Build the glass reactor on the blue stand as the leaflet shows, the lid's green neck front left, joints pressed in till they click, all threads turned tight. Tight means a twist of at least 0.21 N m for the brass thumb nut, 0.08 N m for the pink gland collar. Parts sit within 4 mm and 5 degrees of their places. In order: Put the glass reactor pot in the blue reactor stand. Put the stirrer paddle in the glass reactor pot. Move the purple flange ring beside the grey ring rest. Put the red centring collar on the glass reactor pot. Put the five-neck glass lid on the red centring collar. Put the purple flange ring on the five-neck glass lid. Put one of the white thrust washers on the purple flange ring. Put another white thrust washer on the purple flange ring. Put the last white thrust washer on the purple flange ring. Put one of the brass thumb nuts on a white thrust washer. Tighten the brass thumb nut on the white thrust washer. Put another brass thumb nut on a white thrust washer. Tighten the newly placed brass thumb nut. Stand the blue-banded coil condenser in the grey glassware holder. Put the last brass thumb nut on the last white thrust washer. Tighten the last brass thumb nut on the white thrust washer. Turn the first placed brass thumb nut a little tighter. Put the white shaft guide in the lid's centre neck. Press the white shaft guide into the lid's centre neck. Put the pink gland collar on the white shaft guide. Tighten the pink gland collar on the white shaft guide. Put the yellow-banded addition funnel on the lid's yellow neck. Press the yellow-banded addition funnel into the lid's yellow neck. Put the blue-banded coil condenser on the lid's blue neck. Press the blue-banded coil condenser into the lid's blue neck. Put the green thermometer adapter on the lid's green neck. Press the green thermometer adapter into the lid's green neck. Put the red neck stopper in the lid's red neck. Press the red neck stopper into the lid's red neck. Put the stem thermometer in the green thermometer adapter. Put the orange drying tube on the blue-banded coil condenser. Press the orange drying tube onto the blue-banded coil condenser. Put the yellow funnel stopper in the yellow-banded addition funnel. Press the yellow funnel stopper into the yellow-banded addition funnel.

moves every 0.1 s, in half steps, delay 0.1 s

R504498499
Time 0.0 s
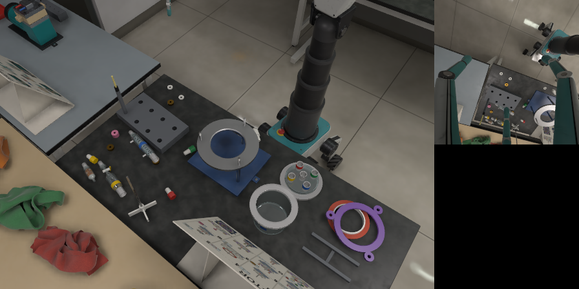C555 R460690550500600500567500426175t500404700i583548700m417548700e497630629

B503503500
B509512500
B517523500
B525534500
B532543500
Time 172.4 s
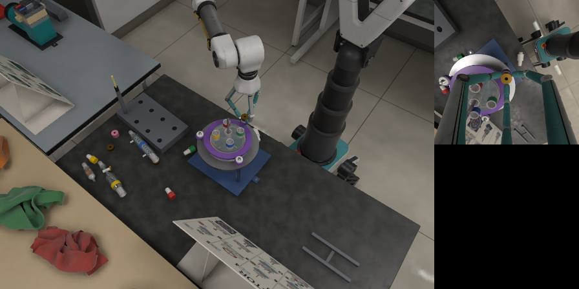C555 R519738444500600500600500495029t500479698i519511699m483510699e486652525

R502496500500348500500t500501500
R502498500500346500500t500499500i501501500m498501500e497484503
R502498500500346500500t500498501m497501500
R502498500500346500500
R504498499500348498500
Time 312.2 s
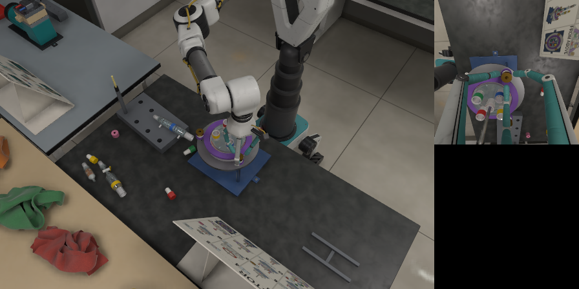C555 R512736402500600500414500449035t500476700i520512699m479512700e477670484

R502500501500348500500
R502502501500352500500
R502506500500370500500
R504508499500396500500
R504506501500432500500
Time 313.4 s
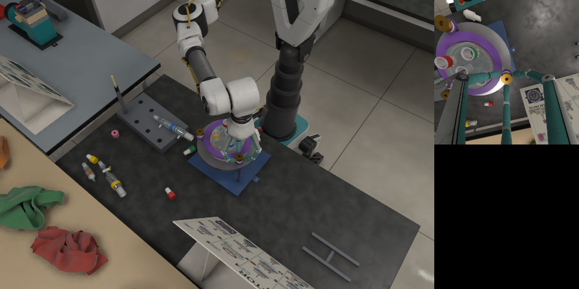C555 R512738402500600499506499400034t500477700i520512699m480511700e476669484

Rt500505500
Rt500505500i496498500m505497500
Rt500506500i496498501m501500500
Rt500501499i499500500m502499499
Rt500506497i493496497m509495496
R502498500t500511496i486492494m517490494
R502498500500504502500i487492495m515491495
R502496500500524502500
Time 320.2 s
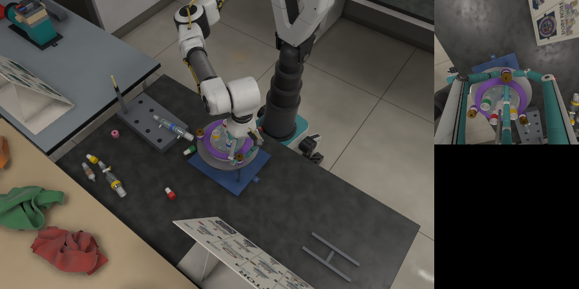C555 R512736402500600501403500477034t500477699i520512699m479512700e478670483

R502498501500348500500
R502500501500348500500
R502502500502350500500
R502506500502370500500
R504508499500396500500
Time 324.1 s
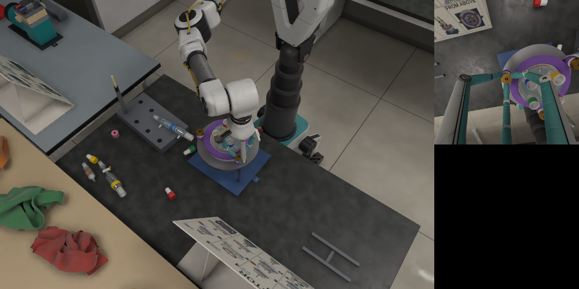C555 R512738402501600500506500600022t500483699i515509699m485509699e478675484

R502498500500654502500
R502498500500654500500e506518499
R502498501499654502500
R502500501500652502500
R502500501500652502500
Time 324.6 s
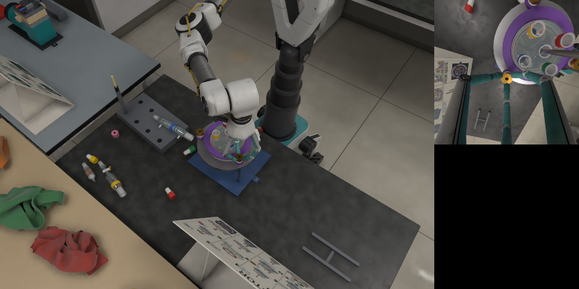C555 R512738402500600500589500545022t500483699i515509699m485509699e479678484

R502498500500652500500
R502498500500654500500
R502498500500654500500
R502500500500650500500
R502498501500630500500e508518498
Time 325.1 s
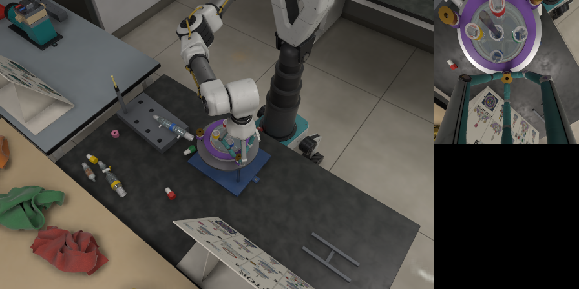C555 R512738402500600500584500446022t500483699i516509699m486509699e479680484

R502498501500604500500
R504498501500568502500
hold
hold
R502498500
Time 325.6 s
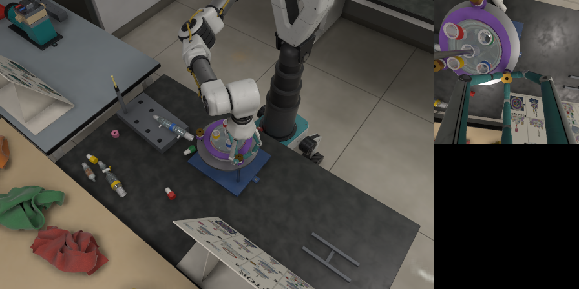C555 R512738402499600500551501414022t500483699i516509699m486509699e480682483

hold
hold
R502498500500476498500t500510497i486493495m513490494
R502498501500450498500t500503499i495498498m505497498
R502496501500412500500t500499500i501500500m500501500
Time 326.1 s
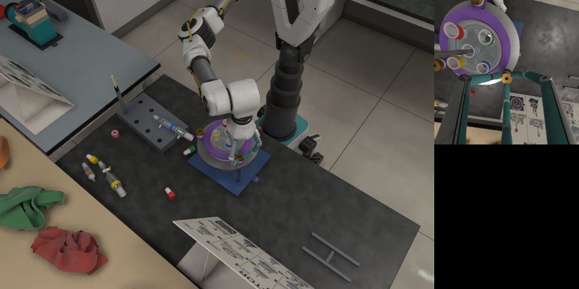C555 R512738402500600500559500419023t500482699i515510699m485508699e480682484

R502492501500382500500t500499500i502500500m500502500
R504490501500362500500t500498500i502500500m499502500
R502488501500352500500t500498500i502500500m499502500
R502492501500348500500t500497500i503501500m498502500
R502496500500348500500i502501500m497502500e500488498
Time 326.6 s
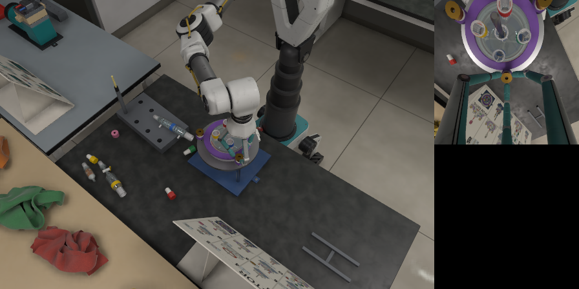C555 R512737402500600500600500494029t500479699i519511699m483511699e479678484

R502498500500348500500t500498500m497501500
R502498500500348500500i501501500
R502498501500346500500t500499500
R502498501500346500500
R502498501500346500500
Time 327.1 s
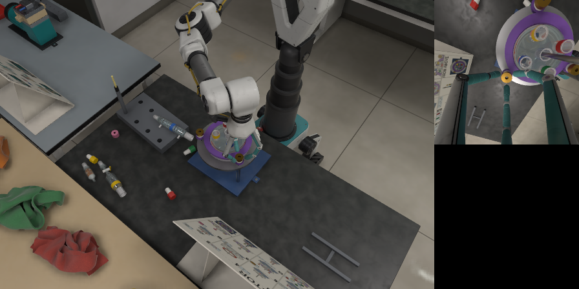C555 R512737402500600500556500583034t500477699i521512699m480512699e478675484

R502496500500348500500
R502498500500348500500
R504498499500348500500
R502500500500346500500e500498500
R502498501500346500500
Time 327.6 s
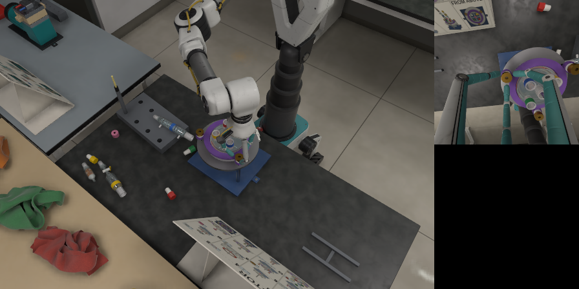C555 R512737402500600500457500590034t500477699i521512699m480512699e478672484

R502498501500346500500
R502498501500346500500
R502498501500346500500
R502498501500348500500
R502498500500348500500
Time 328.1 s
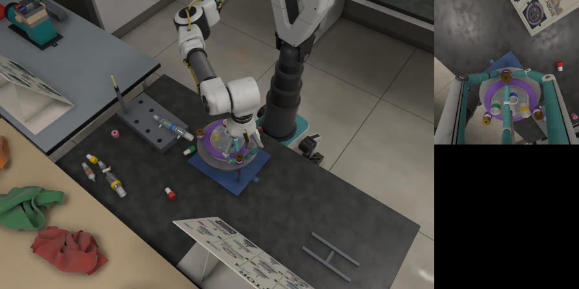C555 R512737402500600500400500508034t500477699i521512699m480512699e477671484

R504498499500348500500
R502498500500346500500
R502498501500346500500
R502500501502346500500
R502502501500350500500
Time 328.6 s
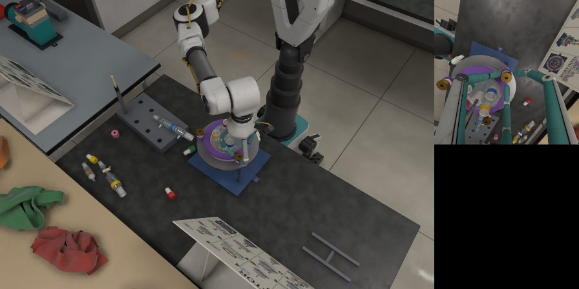C555 R512737402500600500443500418034t500477699i521512699m480512699e477669484

R504506499500370500500e503506497
R504508499500396500500
R504506501502434500500
R502504501500464500500
R502500501
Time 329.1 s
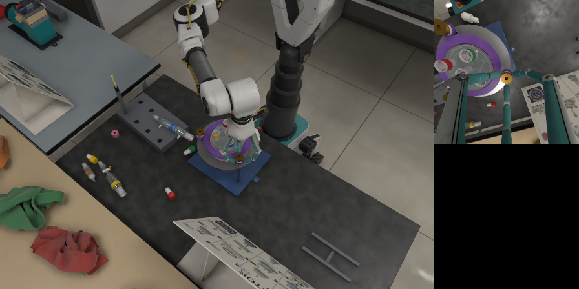C555 R512738402500600500505500400034t500477699i521512699m480512699e477669484

hold
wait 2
Rt500502500i498499500m502498500
Rt500504500i496498500m504497500
hold
Rt500504500i497498500m504498500
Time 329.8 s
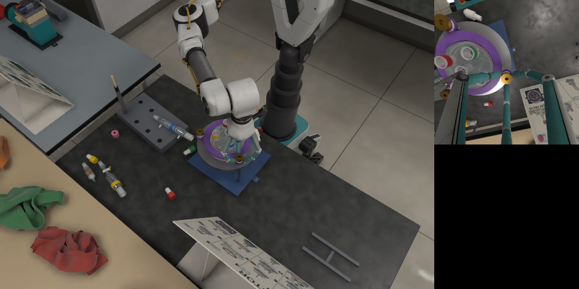C555 R512738402500600500507500400028t500479699i518511699m482510699e477670484

Rt500504500i497498500m504498500
Rt500499500i496498500m500501500
Rt500502499i496498499m505497498
Rt500508497i489494496m512493495
R502498500500504500500t500511497i487492495m514492495
R504498499500524500500
R504498499500550500500
R504498499500586500500
